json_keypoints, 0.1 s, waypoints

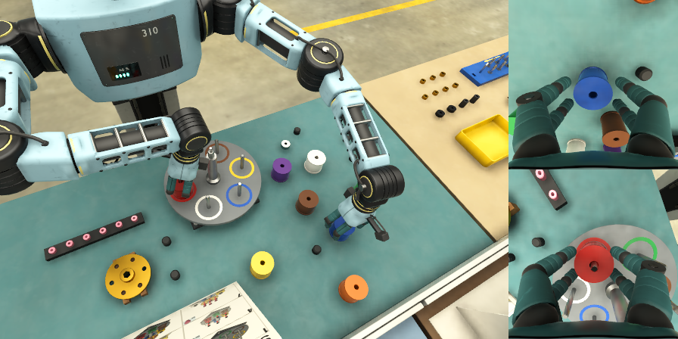R 342 -7 99, -11 -19 -98, -87 50 0, 45, tips 19 -30 130, 19 31 131, -19 31 131, -19 -30 130. L 611 342 51, 0 0 -100, 0 -100 0, 60, tips 19 38 131, 19 -38 131, -19 -38 131, -19 38 131. Base. Camera 751 -51 783, -45 29 -84, 44 89 7
{"right": {"points": [356.0, 15.5, 215.7, 370.7, -23.5, 98.5, 314.0, 8.9, 98.7], "thumb": [19.4, -30.5, 130.0], "index": [18.6, 31.1, 130.6], "middle": [-18.6, 31.3, 130.6], "ring": [-18.6, -30.3, 130.5]}, "left": {"points": [611.1, 342.4, 170.7, 610.9, 301.8, 50.9, 610.9, 382.1, 50.6], "thumb": [18.6, 38.1, 131.5], "index": [18.6, -38.3, 130.9], "middle": [-18.6, -38.3, 130.9], "ring": [-18.6, 38.3, 131.1]}, "base": [0.0, 0.0, 0.000]}

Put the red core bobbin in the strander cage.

{"right": {"points": [380.2, 6.6, 248.1, 399.1, -34.8, 130.9, 334.0, 2.4, 131.2], "thumb": [18.3, -32.7, 131.0], "index": [18.6, 33.2, 131.1], "middle": [-18.6, 33.5, 131.1], "ring": [-18.6, -33.0, 131.0]}, "left": {"points": [610.8, 342.1, 163.2, 610.7, 313.6, 43.1, 610.6, 370.7, 43.2], "thumb": [18.6, 25.7, 131.5], "index": [18.6, -26.0, 130.9], "middle": [-18.6, -26.0, 130.9], "ring": [-18.6, 26.0, 131.2]}, "base": [0.5, -0.6, 0.000]}
